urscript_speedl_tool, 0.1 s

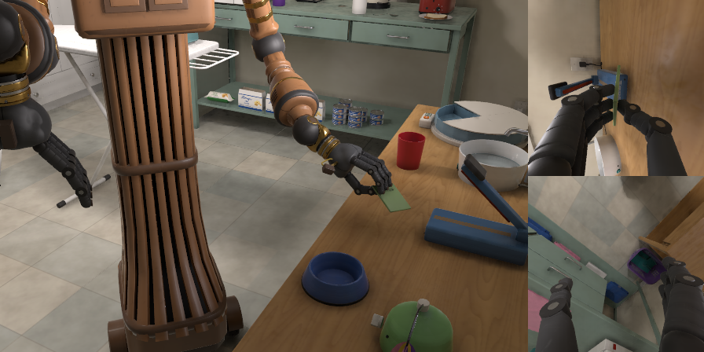R -330 364 627, 0 100 0, 95 0 30, 126, tips 0 -75 145, 23 74 147, 0 74 147, -23 74 147. L 283 602 1085, 74 43 -52, -35 91 24, 1, tips 0 9 143, 23 -10 147, 0 -9 146, -23 -9 147. Camera 1403, 0 47 89, 100 0 0

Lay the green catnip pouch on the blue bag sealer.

speedl(in_tool([0.000, 0.000, 0.000, 0.00, 0.00, 0.00]), a=5) # right
rq_move(0) # right
set_thumb([0.000, 0.000, 0.000]) # right
set_index([0.000, 0.000, 0.000]) # right
set_middle([0.000, 0.000, 0.000]) # right
set_ring([0.000, 0.000, 0.000]) # right
speedl(in_tool([-0.062, -0.075, 0.196, -0.06, -0.24, -0.10]), a=5) # left
rq_move(255) # left
set_thumb([0.000, 0.000, 0.000]) # left
set_index([0.000, 0.000, 0.000]) # left
set_middle([0.000, 0.000, 0.000]) # left
set_ring([0.000, 0.000, 0.000]) # left
